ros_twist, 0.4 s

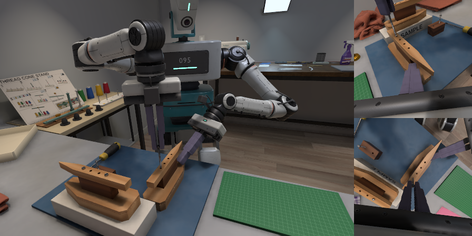R 547 -97 174, 0 0 -100, -6 100 0, 8. L 455 -38 56, 48 -65 -59, -81 -59 -1, 0. Camera 982 -40 422, -92 -1 -38, 1 100 -6

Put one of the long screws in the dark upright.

right_twist: {linear: {x: 0.000, y: 0.000, z: -0.022}, angular: {x: 0.00, y: 0.01, z: -0.01}}
right_gripper: {position: 0.000}
left_twist: {linear: {x: 0.000, y: 0.000, z: 0.000}, angular: {x: 0.00, y: 0.00, z: 0.00}}
left_gripper: {position: 0.000}
